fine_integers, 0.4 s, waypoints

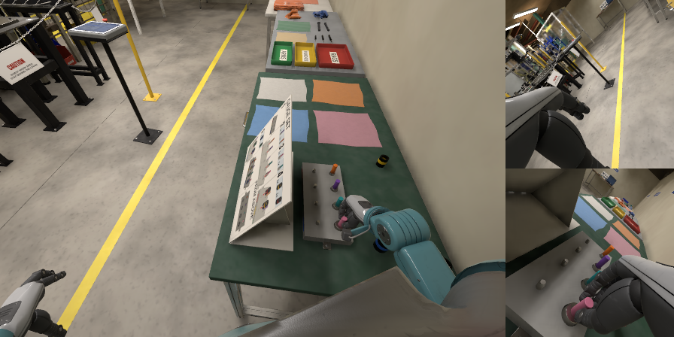R 295 -382 916, 7 3 -100, 90 -43 5, 6, tips 15 35 124, 21 61 126, 4 52 125. L 332 333 952, 20 2 -98, -97 -10 -20, 96, tips 15 12 123, 21 -106 124, 4 -106 125. Base. Head -20 49. Camera 105 -27 1492, 62 -23 -75, -35 -94 0
29538,-38226,91641,26395,16683,1170,616,1505,3543,12439,2121,6079,12568,373,5239,12513,33182,33270,95204,-22159,19970,-2033,9600,1516,1194,12311,2121,-10563,12425,412,-10617,12530,0,0,0,-3527,8511

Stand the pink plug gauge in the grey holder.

29518,-38254,91939,26400,16680,1160,1407,1500,3091,12452,2071,6602,12584,372,5869,12508,33204,33254,95221,-22157,19968,-2035,9600,1515,1193,12311,2122,-10561,12426,412,-10615,12531,1,2,3,-3556,8506
